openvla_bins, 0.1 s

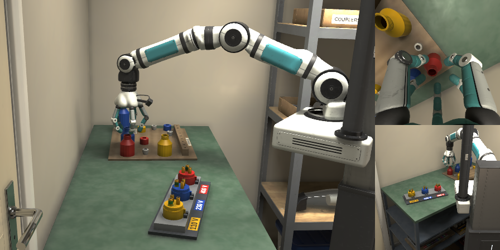R -228 13 1587, -4 96 27, -100 -2 -9, 60, tips 0 -42 146, 34 -11 145, 21 29 145, -21 29 145, -34 -11 145. Base. Camera 581, 4 -96 -27

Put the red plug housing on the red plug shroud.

126 130 133 128 128 128 113 128 128 128 128 128 128 128 128 128 128 128 128 128 128 128 128 128 128
